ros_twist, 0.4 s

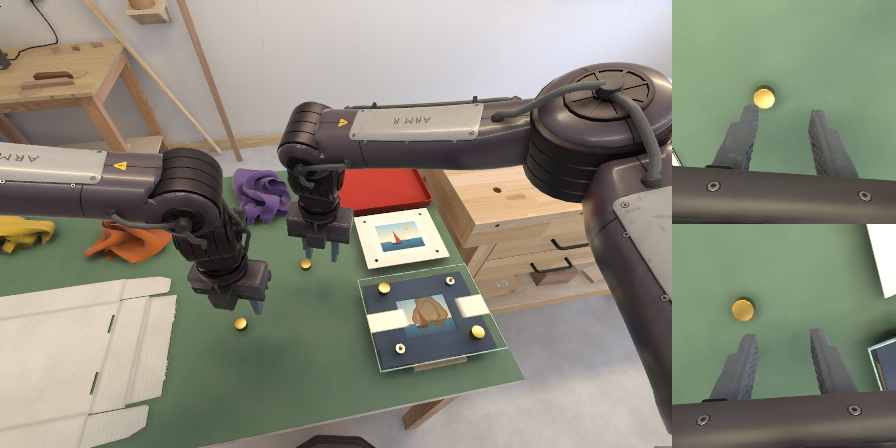R 492 46 78, 0 0 -100, -13 -99 0, 40. L 374 177 80, 0 0 -100, -9 -100 0, 40. Base. Head 2 50. Camera 132 7 602, 64 2 -77, 4 -100 0

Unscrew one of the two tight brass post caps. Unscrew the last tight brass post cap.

right_twist: {linear: {x: -0.094, y: -0.233, z: 0.023}, angular: {x: -0.01, y: 0.00, z: -2.04}}
right_gripper: {position: 0.041}
left_twist: {linear: {x: 0.040, y: -0.133, z: 0.019}, angular: {x: 0.00, y: 0.00, z: -1.74}}
left_gripper: {position: 0.040}
cmd_vel: {linear: {x: 0.000, y: 0.000}, angular: {z: 0.000}}
head: {pan: 0.00, tilt: 0.00}
